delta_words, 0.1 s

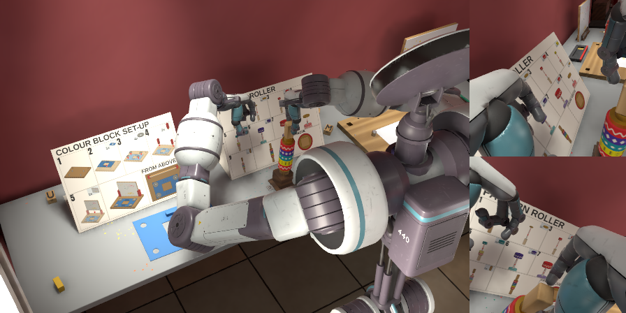R 216 1174 1379, 0 100 1, -17 -1 99, 25, tips 21 26 153, 22 89 155, 9 54 92. L 76 1226 1419, 39 91 -15, -35 0 -93, 34, tips 24 -21 138, 23 -95 140, 9 -54 92. Base. Camera 1467, 1 70 72, 100 -2 0

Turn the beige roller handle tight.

R left 1 down 2 near 1 ccw 10t500499500i500501500m500500500 L right 0t499500500i500500500m500500500 B500500500
